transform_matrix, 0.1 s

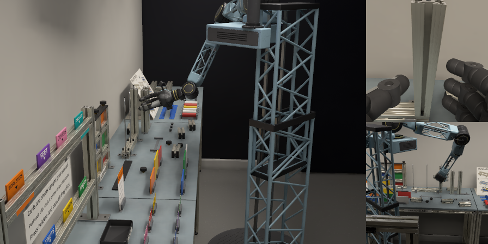R 718 158 974, 70 63 -34, 67 -74 1, 50, tips 0 -38 176, 30 35 178, 0 35 178, -30 35 178. Base. Camera -1246 1716 1621, 70 -66 -28, -69 -73 1
matrix: 0.245 0.668 0.703 0.718 0.231 -0.744 0.627 0.158 0.942 0.009 -0.336 0.974; gripper: 0.050; thumb: 0.000 -0.038 0.176; index: 0.030 0.035 0.178; middle: 0.000 0.035 0.178; ring: -0.030 0.035 0.178
base: 0.000 0.000 0.000

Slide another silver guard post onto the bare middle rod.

matrix: 0.243 0.675 0.697 0.706 0.233 -0.738 0.633 0.106 0.942 0.009 -0.336 0.975; gripper: 0.044; thumb: 0.000 -0.033 0.175; index: 0.030 0.032 0.178; middle: 0.000 0.033 0.178; ring: -0.030 0.032 0.178
